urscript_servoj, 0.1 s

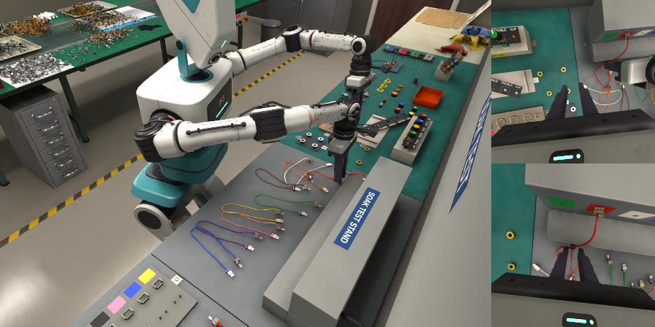R joints 107 -9 -116 53 113 -76 75, 559 50 66, 13 -4 -99, -30 -95 0, 24. L joints 110 41 -96 75 107 -89 18, 569 231 186, 12 -19 -97, -30 -94 14, 28. Torso joints 270. Base. Camera 490 -840 820, -22 73 -65, 95 31 2
servoj([1.8607, -0.1602, -2.0285, 0.9303, 1.9801, -1.3251, 1.3007]) # right
rq_move(207) # right
servoj([1.9152, 0.7114, -1.6688, 1.3010, 1.8760, -1.5544, 0.3097]) # left
rq_move(199) # left
set_torso([0.270])
set_base([0.000, 0.000, 0.0000])

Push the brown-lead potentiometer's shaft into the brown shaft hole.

servoj([1.9551, -0.0870, -2.0098, 1.0805, 2.0021, -1.3316, 1.3583]) # right
servoj([1.9145, 0.7181, -1.6795, 1.4028, 1.8529, -1.5160, 0.4385]) # left
set_base([0.000, 0.000, 0.0001])
